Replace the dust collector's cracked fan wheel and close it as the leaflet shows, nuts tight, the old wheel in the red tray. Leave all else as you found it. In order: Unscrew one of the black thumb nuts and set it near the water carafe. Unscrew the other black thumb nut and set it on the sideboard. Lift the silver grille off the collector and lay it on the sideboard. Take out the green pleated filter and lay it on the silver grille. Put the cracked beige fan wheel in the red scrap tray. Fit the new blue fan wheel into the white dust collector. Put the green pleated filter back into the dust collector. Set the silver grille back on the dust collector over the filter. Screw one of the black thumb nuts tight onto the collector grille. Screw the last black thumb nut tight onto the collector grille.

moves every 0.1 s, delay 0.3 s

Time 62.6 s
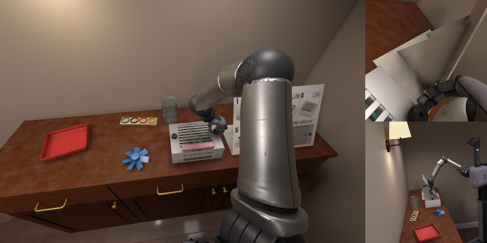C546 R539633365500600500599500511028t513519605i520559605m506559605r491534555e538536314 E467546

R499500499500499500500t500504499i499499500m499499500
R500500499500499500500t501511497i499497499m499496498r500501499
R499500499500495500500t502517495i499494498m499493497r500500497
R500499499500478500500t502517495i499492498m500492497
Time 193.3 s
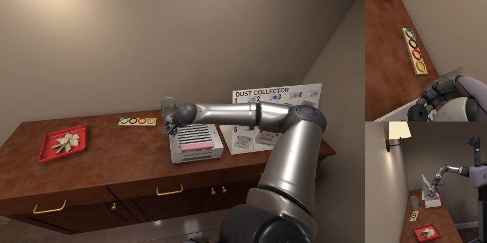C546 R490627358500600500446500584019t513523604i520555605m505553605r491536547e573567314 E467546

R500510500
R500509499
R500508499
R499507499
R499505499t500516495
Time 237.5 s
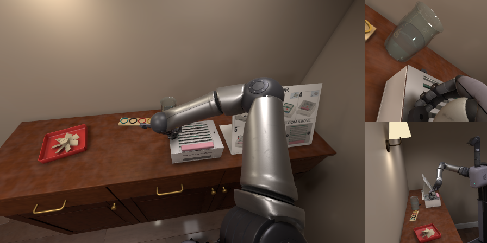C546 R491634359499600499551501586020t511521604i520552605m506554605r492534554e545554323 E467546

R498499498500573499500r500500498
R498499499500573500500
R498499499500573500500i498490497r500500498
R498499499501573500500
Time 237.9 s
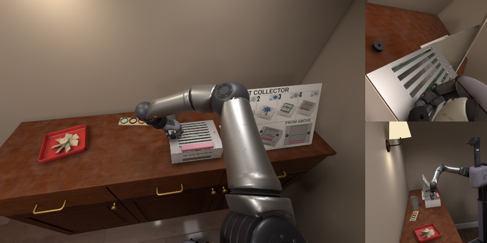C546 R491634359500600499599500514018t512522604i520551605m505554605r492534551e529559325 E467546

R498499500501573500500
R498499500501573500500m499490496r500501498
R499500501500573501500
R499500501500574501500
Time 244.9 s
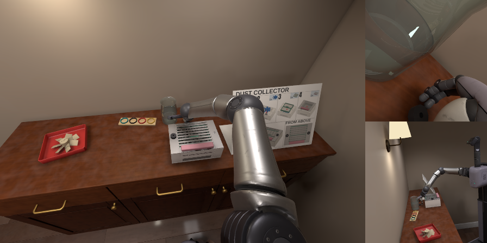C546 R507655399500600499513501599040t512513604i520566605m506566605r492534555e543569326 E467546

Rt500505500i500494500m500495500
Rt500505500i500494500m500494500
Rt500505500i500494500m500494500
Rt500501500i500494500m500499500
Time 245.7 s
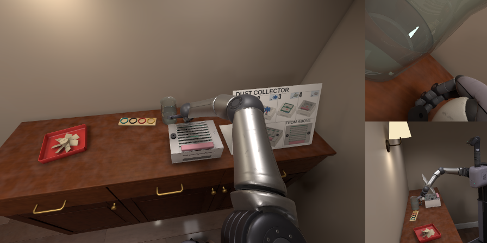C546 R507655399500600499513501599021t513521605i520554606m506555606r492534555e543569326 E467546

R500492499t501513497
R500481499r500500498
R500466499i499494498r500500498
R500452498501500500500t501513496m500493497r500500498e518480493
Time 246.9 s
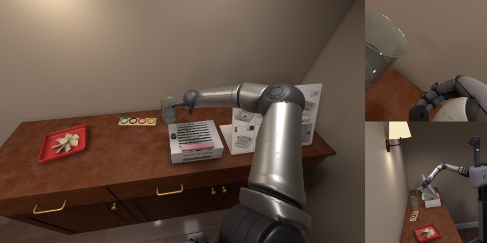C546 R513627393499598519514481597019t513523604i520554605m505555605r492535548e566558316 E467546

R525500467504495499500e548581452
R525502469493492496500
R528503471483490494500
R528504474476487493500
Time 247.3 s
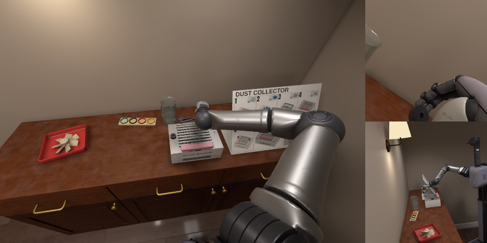C546 R523624382496590544515457589018t513523604i520553605m505555605r491536547e586577303 E467546

R526504475473486494500
R521504478475487496500
R517502482479489497500
R511501488486492498500
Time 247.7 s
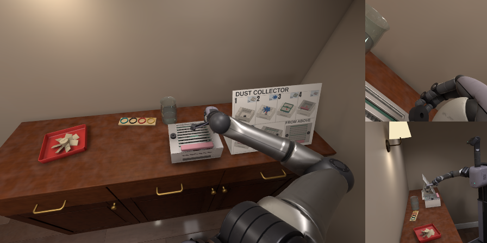C546 R532625372498597525501475597018t513523604i520553605m505555605r491536547e592594290 E467546

R505500494
hold
hold
hold
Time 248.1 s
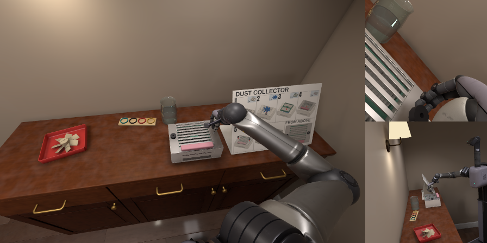C546 R538626366499600503489497599018t513523604i520553605m505555605r491536547e593595288 E467546

hold
hold
R498500500
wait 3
R500503500
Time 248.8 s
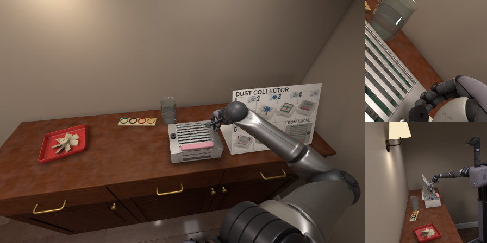C546 R538627365500600501488499599018t513523604i520553605m505555605r491536547e593595288 E467546

R500507500
R500510500
R500510499
R499508499
R499507499
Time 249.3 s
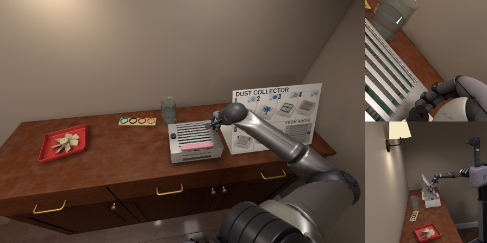C546 R538629365500600501488499599018t513523604i520553605m505555605r491536547e593595288 E467546

R499505500
R499505500
R499505500
R499505499
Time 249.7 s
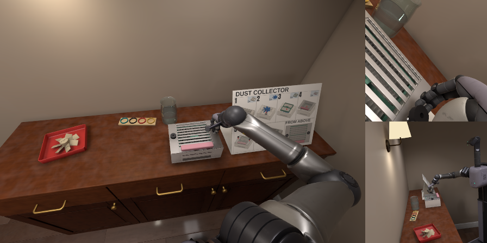C546 R538631365500600501488499599018t513523604i520553605m505555605r491536547e593595287 E467546

hold
hold
hold
R500501500499502500500t502517495
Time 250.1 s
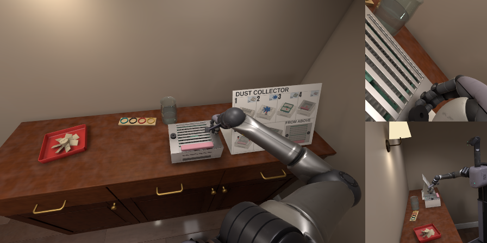C546 R538633365500600501488499599018t513523604i520553605m505555605r491536547e593596287 E467546

R500501500499508500500
R499501499499527500500
R499501499499549500500
R498501499499564500500
R499501499500571499500
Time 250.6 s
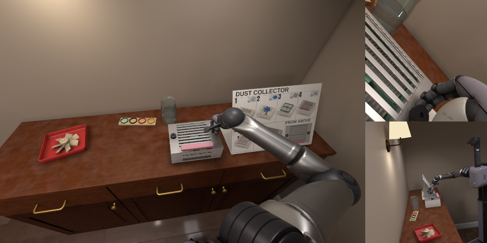C546 R538633366500600500493500600018t513523604i520553605m506555605r491536547e593595288 E467546

R500500499500572499500
R500500499500573498500
R500500499500573499500
R499500499500572499500
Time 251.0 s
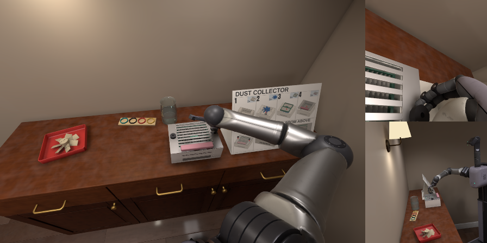C546 R538633366499600499570501571018t513524604i520554605m506555605r491536547e583573306 E467546

R499500499500571499500
R499500499500571499500
R499500499500571500500
R498500499500571500500
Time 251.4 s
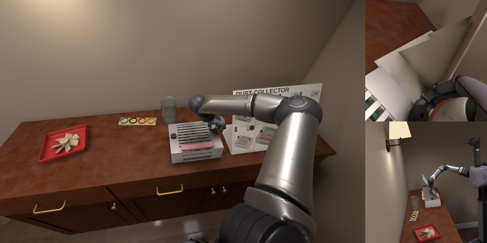C546 R539633366500600500600500492018t513523604i520553605m506555605r491536547e564561318 E467546

R498500499500571501500
R498499499500567500500
R498499499500547500500
R498499499500525500500i498491497
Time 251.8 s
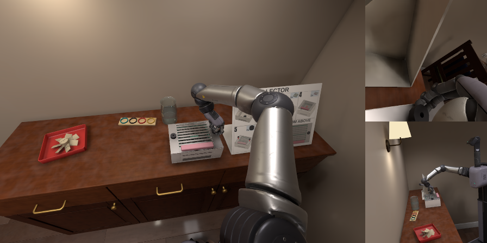C546 R538633365500600500567500426018t513524604i520554605m506555605r491536547e557563322 E467546

hold
hold
hold
R498499499501498501500t500513497i499493498m500493498
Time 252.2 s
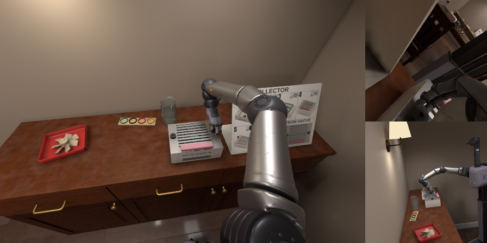C546 R538633365501600499520499402018t514523604i520554605m506555605r491536547e555567323 E467546

R498499499501496501500t500504499i500498499m500498499
R499499499501493500500t500499500i500501500m500501500
R499499500500487500500t500498500i500502500m500502500
R499499500500469500500t499497500i500503500m500503500
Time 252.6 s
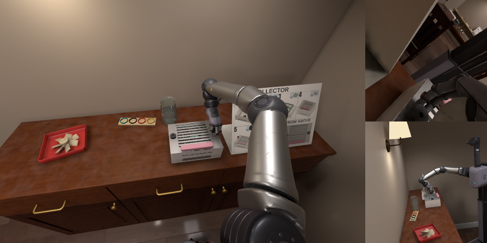C546 R538633365500600500521500402019t514523605i520554605m506555605r491536547e555567323 E467546

R499500499500450500500t499496500i500504500m500504500
R499499499500436500500t499494500i499507500m500506500r500499504
R500499499500431500500t499496500
R500498499500430500500t499498500i500503500r501499505
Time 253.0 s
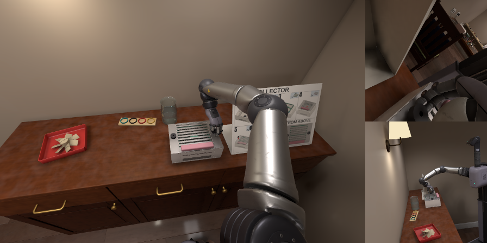C546 R538633365500600500550500413026t514519605i520558605m506558605r491536547e555565323 E467546

R500499499500430500500r501499504
R499499499500430500500r500499504
R499499499500430500500
R499499499500431500500e552525469
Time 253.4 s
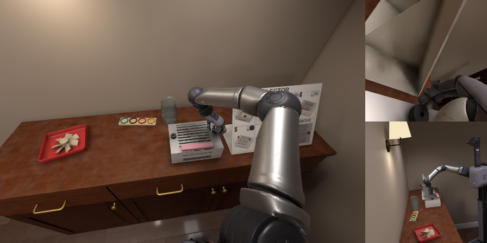C546 R539633365500600500598500480035t513516605i520563605m506563606r492534553e562561319 E467546

R499499499500431500500
R499500499500430501500
R498500499501430501500e545586443
R498500499501430500500
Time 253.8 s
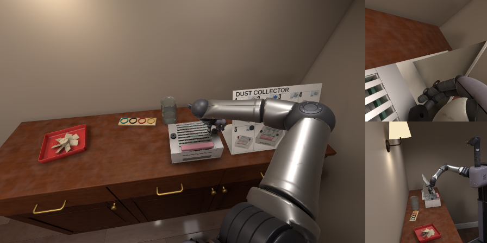C546 R539633365500600499580501560035t513516605i520563605m506563606r491534555e579568309 E467546

R500499499502434499500
R502499500502454499500
R502499500502476499500
hold
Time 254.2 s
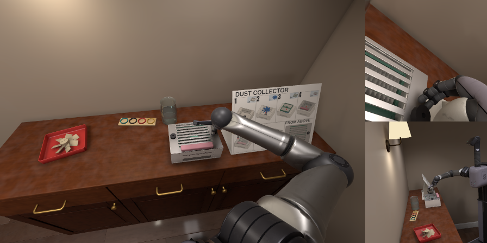C546 R537634365499600499519502598035t513516605i520563605m506563606r491534555e590589295 E467546

hold
hold
Rt499505500i500495500m499495500
R499500500500501500500t499506500i500494500m499494500
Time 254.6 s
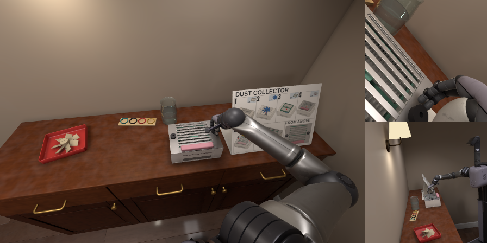C546 R538633365500600500488500599035t513516605i520563605m506563606r491534555e593597287 E467546

Rt500506500i500494500m500494500
R498499500500501500500t500505500i500494500m500494500
Rt500505500i500494500m500494500
R499499500500501500500t500500499i500494500m500499500
Rt500504499i499498499m500497499
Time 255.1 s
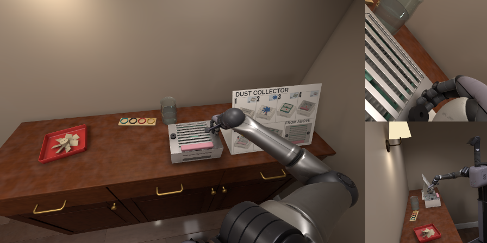C546 R538634366500600500489500599023t513521605i520557606m505557606r491534555e593597287 E467546

R499500499500505500500t501511497i499496498m500494497r500500499
R499500499499525500500t502517495i499494497m500492496r500500497
R498500499499547500500t502514496i499494498m500493497
R498499499499563500500
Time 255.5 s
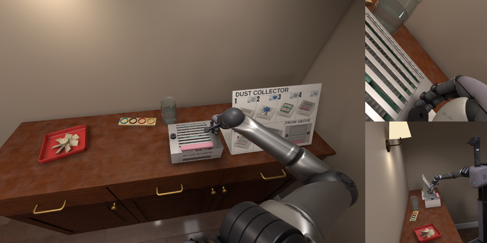C546 R538634366500600500489500599021t512521605i520553606m505555606r491534555e593597287 E467546

R499499499500568499500t502514496i499493498m499491497r500500498
R500498499501570499500t503516496i499492498m499490496r500500498
R500498499501572498500t503516495m499489496r500500498
R500499499500572499500i498492498r500501498
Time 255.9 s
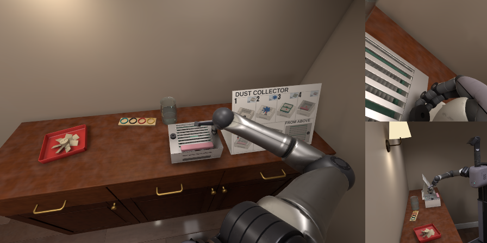C546 R538634365499600499543502590019t512524604i520554605m506556605r491534552e587580301 E467546

R499499499500572499500t502517495r500501498
R499499499500572500500
R498499499500572500500m500491497r500501498
R498499498500571500500
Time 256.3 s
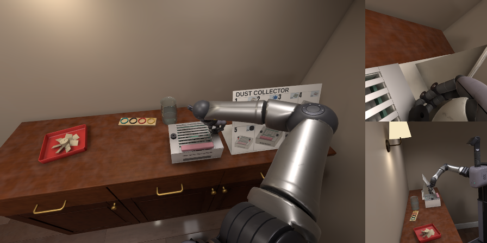C546 R539634366500600500596500527018t513523604i520553605m505555605r491534550e568561316 E467546

R498499498500571500500
R498499499500571500500
R498499499500569500500
R498499499500549500500
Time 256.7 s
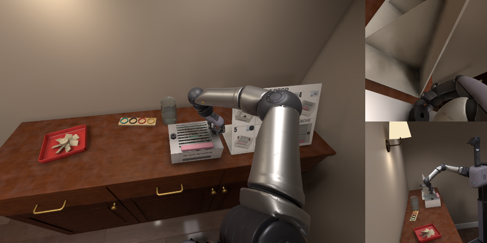C546 R539634365500600500582500443018t513523604i520554605m505555606r491535547e556563322 E467546

R498499499500526500500
Rt500516495i499491497r500501499
hold
hold
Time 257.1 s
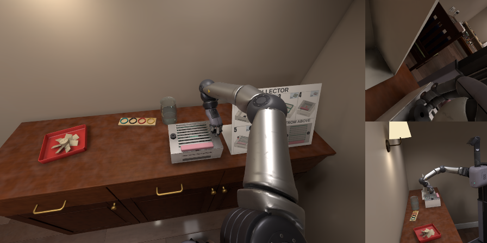C546 R538634365500600500523500403018t514524604i520554606m505555606r491535547e554567323 E467546

Rt500513496i498493498m500492497
R498499499501497500500t500505499i499497499m500497499
R498499499501493500500t500499500i500501500m500501500
R498499499500487500500t500498500i500502500m500502500
R499499499500468500500t500497500i500503500m500503500
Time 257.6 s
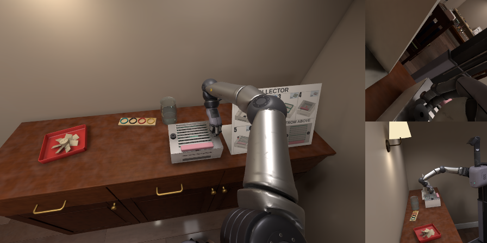C546 R538634365500600500520499402019t514523604i521554605m506555606r491536546e555567323 E467546

R499499499500449500500t499496500i500504500m500504500
R499499499500435500500t499494500i500507500m500506500r500499504
R500499499500431500500t499496500i499505500r500497505
R500499499500430500500r500498506e524492488
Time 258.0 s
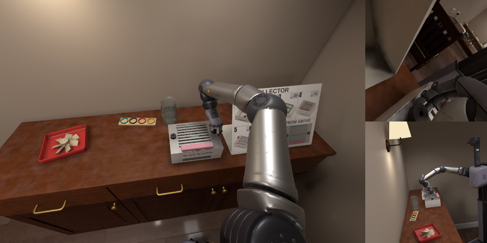C546 R538634365500600500542500409025t514520605i521557606m506558606r491536546e554566323 E467546

R500499499500430500500r500499505
R500499499500430500500
R500499499500431500500r500500502
R499499499500431500500
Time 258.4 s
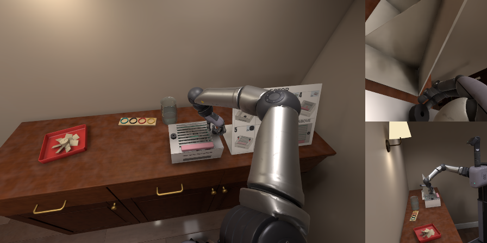C546 R539634365500600500595500469034t513516605i520563606m506563606r491534552e559561321 E467546

R499499499500431500500
R497500498500431501500r500500501e556573452
R497500498501432501500e546587445
R498500499501432500500
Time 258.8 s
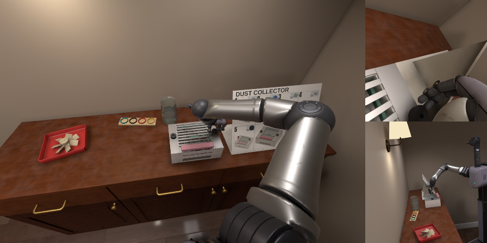C546 R539633366500600499580501560035t513516605i520563606m506563606r491534555e579567309 E467546

R502499500502434499500
R503498500502452499500
hold
R501499500501492500500
